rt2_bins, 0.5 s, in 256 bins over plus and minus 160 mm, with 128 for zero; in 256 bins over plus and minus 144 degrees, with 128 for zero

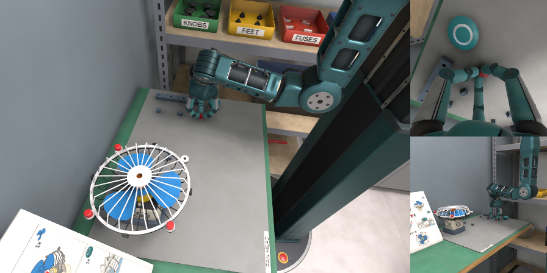R 332 -131 19, 0 0 -100, -5 100 0, 8, tips 0 -8 148, 13 7 150, -12 7 150. Base. Camera 362 426 578, -6 -63 -77, -100 0 8

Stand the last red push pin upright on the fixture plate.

0 140 113 162 111 123 125 255 128 128 128 128 128 128 128 128 128 128 128 128
